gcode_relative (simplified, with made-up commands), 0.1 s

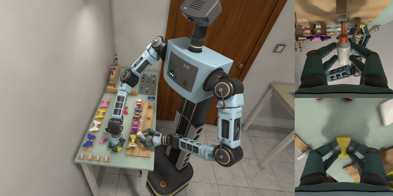R 456 -84 18, 0 0 -100, -93 -36 0, 25, tips 18 -21 131, 19 21 132, -19 22 131, -19 -23 131. L 308 -16 104, 59 -74 -31, 78 62 0, 27, tips 19 21 131, 19 -23 131, -19 -22 131, -19 21 131. Base. Camera 665 491 963, -45 -62 -65, -84 54 7

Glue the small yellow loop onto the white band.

T1 G91 G1 X0.0 Y0.0 Z0.0 A0.0 B0.0 C0.0 S9.7
T1 M100 (thumb) 0.0 2.4 -0.9
T1 M100 (index) 0.0 -3.8 -1.7
T1 M100 (middle) 0.0 -4.5 -0.8
T1 M100 (ring) 0.0 4.4 -1.8
T2 G91 G1 X0.0 Y0.0 Z0.0 A0.0 B0.0 C0.0 S12.5
